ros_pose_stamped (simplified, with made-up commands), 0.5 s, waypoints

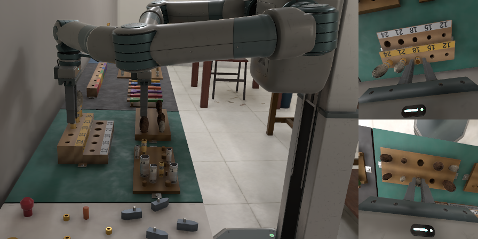R 482 -170 54, -1 0 -100, -1 100 0, 17. L 704 3 94, 0 0 -100, 0 100 0, 30. Base. Camera 489 1169 522, -10 -93 -34, -100 8 5
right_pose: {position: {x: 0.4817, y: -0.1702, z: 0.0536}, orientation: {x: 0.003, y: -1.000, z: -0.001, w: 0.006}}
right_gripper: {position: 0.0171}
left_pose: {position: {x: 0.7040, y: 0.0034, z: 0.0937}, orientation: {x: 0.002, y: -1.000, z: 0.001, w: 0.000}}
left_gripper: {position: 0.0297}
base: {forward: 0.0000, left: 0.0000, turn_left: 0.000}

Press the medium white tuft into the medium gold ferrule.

right_pose: {position: {x: 0.5965, y: -0.0789, z: 0.1411}, orientation: {x: 0.004, y: -1.000, z: 0.001, w: 0.000}}
right_gripper: {position: 0.0002}
left_pose: {position: {x: 0.5991, y: 0.1186, z: 0.1171}, orientation: {x: 0.003, y: -1.000, z: 0.001, w: 0.000}}
base: {forward: -0.0001, left: 0.0000, turn_left: -0.001}
